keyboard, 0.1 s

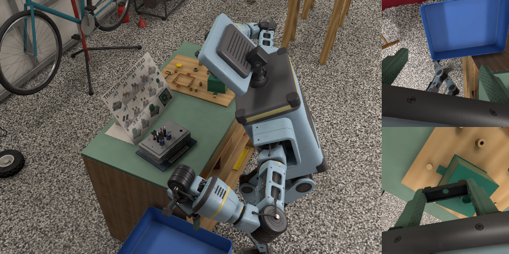R 77 1243 1675, 0 100 1, -40 -1 92, 64. L -62 1141 714, 0 100 0, -66 0 75, 110. Base. Camera 1399, -3 70 71, 100 4 0

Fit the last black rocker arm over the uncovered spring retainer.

R> a12 r2 s20 q1 x10
